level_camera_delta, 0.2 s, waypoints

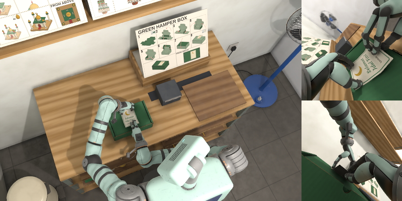R -12 1504 504, -29 53 79, -7 -84 54, 1, tips 13 30 104, 17 41 105, 4 46 104. L -44 1516 579, 0 100 1, -89 1 -46, 44, tips 12 -11 105, 18 -68 105, 3 -67 105. Base. Camera 1604, 5 92 39, 100 -6 0

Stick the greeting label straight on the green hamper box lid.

R500500501500500500521t500489500i500517500m500510501 L499505500499499501501t500500499i500500500m500498501 B500499500
